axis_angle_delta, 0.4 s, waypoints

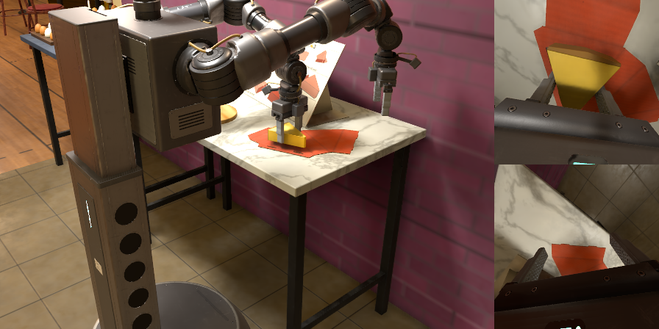R 675 -232 931, 0 0 -100, -63 -78 0, 110. L 456 -67 834, 0 0 -100, 100 6 0, 64. Base. Camera -537 -1165 1497, 53 71 -46, 79 -61 -2

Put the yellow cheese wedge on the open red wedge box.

right position: 0.0 0.0 0.0
left position: -0.1 0.0 -1.4; gripper: 6.0
